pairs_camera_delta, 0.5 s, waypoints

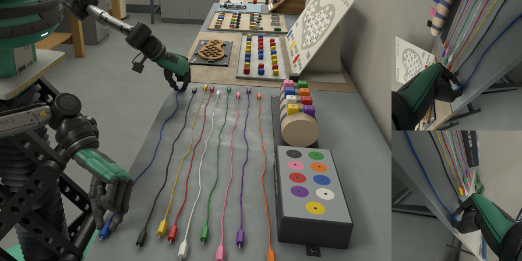R -161 169 700, -10 99 -10, 99 8 -13, 1, tips 15 35 124, 16 57 126, 6 44 69, -10 40 61, -21 40 55. L -52 -139 1245, 7 58 81, -98 -9 15, 0, tips 15 -36 125, 16 -58 126, 6 -44 70, -10 -40 62, -21 -40 56. Base. Camera 508, 1 -87 -49

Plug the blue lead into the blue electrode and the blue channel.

R: position x=-13 y=-3 z=+6 rotation rx=+0.0 ry=-1.4 rz=-1.1 grip=-1 thumb thumb_x=+0 thumb_y=+0 thumb_z=+0 index index_x=+0 index_y=-1 index_z=+0 middle middle_x=+0 middle_y=+0 middle_z=-2 ring ring_x=+0 ring_y=+0 ring_z=+0 little little_x=+0 little_y=+0 little_z=+0 | L: position x=-32 y=+1 z=+0 rotation rx=+0.0 ry=-2.3 rz=-1.1 thumb thumb_x=+0 thumb_y=+0 thumb_z=+0 index index_x=+0 index_y=+1 index_z=+0 middle middle_x=+0 middle_y=+0 middle_z=-1 ring ring_x=+0 ring_y=-1 ring_z=-1 little little_x=+1 little_y=+0 little_z=-1 | base forward=+0 left=+0 turn_left=+0.0
